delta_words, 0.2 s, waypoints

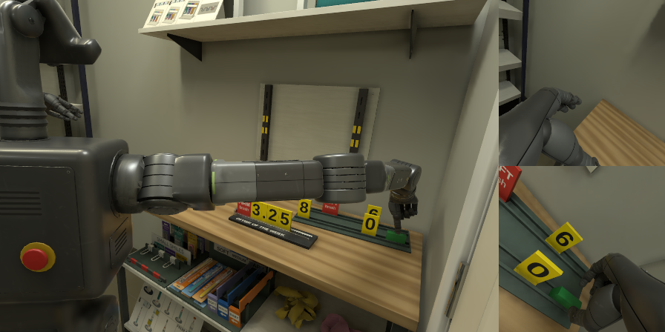R 488 386 752, 19 98 -10, 47 0 88, 21, tips 15 22 124, 15 72 125, 7 44 74, -10 41 66, -21 39 59. L -633 119 989, 78 56 28, 34 -1 -94, 96, tips 15 12 123, 21 -106 124, 4 -106 125, -13 -107 122, -28 -104 102. Base. Camera 1308, 1 27 96, 100 -5 0

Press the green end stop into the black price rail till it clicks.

R left 1 down 9 near 1 tipaway 0 close 6t500504500i500496500m500500500r500500500l500500500 L right 0 tipaway 0
